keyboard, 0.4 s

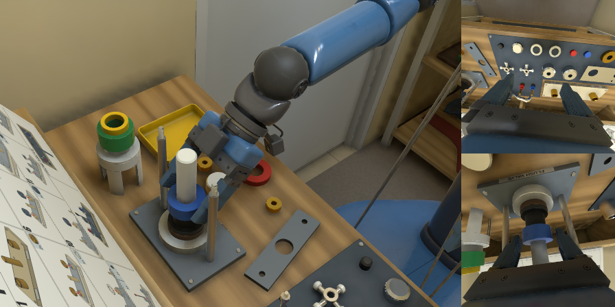R -26 601 465, -56 70 -44, 62 0 -78, 70. L 337 519 306, -23 96 -15, 54 0 -84, 94. Base. Camera 703, 5 73 68, 100 -6 0

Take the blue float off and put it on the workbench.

R> a1 x26
